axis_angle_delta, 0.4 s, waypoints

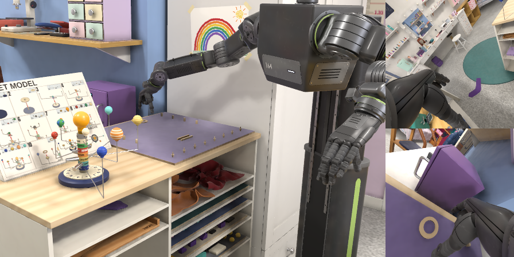R 299 -767 62, 0 0 -100, 30 -95 0, 58, tips 12 -8 104, 13 88 104, 5 36 62, -9 34 55, -18 32 50. L 286 470 217, 0 0 -100, -99 -17 0, 81, tips 13 10 103, 18 -89 104, 3 -90 105, -11 -90 102, -24 -88 86. Base. Camera 863 1104 525, -38 -89 -27, -92 38 2

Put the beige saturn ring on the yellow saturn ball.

right position: 0.0 0.0 -0.2; gripper: 5.7; thumb: 0.1 0.2 0.0; index: 0.0 -0.2 0.0; middle: 0.0 0.0 0.0; ring: 0.0 0.0 0.0; little: 0.0 0.0 0.0
left position: 0.0 0.0 0.0
base: 0.0 0.0 0.0
